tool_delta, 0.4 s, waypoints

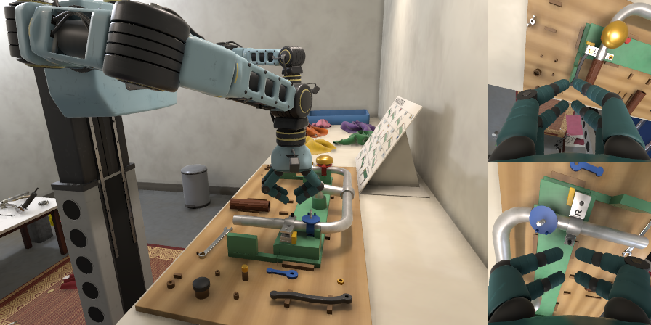R 88 266 614, 0 100 3, -100 0 6, 13, tips 19 -15 110, 19 14 109, -19 14 109, -19 -14 109. L 158 159 1042, 0 100 0, -5 0 -100, 4, tips 19 12 130, 19 -8 128, -19 -9 129, -19 10 129. Base. Camera 364, -2 26 96, 100 6 0

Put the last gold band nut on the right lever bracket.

R500500500500500499501i500501500m500500500r500500500 L500500500500500500498t500501501i500499500m500499500r500501500 B500500500
